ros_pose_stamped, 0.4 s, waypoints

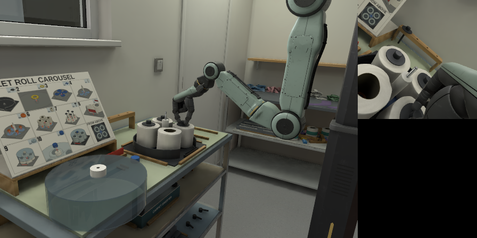R 508 18 1009, 2 -5 -100, 100 6 2, 5, tips 20 38 148, 21 71 150, 9 54 76, -13 52 68. Base. Camera -119 988 1342, 53 -80 -27, -82 -56 5
pose: {position: {x: 0.5081, y: 0.0179, z: 1.0086}, orientation: {x: 0.686, y: 0.727, z: -0.009, w: 0.025}}
gripper: {position: 0.0054}
thumb: {thumb_x: 0.0196, thumb_y: 0.0380, thumb_z: 0.1484}
index: {index_x: 0.0213, index_y: 0.0711, index_z: 0.1498}
middle: {middle_x: 0.0085, middle_y: 0.0539, middle_z: 0.0760}
ring: {ring_x: -0.0134, ring_y: 0.0521, ring_z: 0.0676}
base: {forward: 0.0000, left: 0.0000, turn_left: 0.000}

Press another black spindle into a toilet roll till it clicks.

pose: {position: {x: 0.5082, y: 0.0178, z: 0.9991}, orientation: {x: 0.685, y: 0.728, z: -0.013, w: 0.022}}
gripper: {position: 0.0000}
thumb: {thumb_x: 0.0206, thumb_y: 0.0535, thumb_z: 0.1440}
index: {index_x: 0.0233, index_y: 0.0561, index_z: 0.1448}
middle: {middle_x: 0.0084, middle_y: 0.0540, middle_z: 0.0759}
ring: {ring_x: -0.0134, ring_y: 0.0521, ring_z: 0.0677}
base: {forward: 0.0003, left: 0.0000, turn_left: 0.000}
